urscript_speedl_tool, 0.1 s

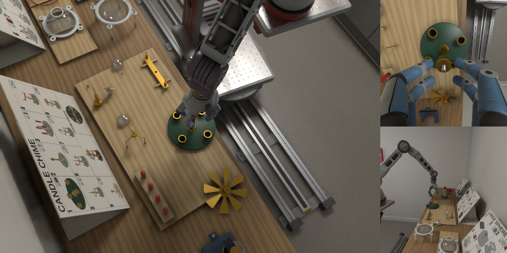R 92 1001 463, 0 100 -1, 89 1 45, 35, tips 18 -25 147, 18 25 147, -18 25 147, -18 -24 146. Base. Camera 1143, 7 92 39, 100 -7 0

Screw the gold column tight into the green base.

speedl(in_tool([0.000, 0.000, 0.000, 0.02, -0.01, -0.04]), a=5)
rq_move(185)
set_thumb([0.000, 0.000, 0.000])
set_index([0.000, 0.000, 0.000])
set_middle([0.000, 0.000, 0.000])
set_ring([0.000, 0.000, 0.000])
set_base([0.000, 0.000, 0.00])
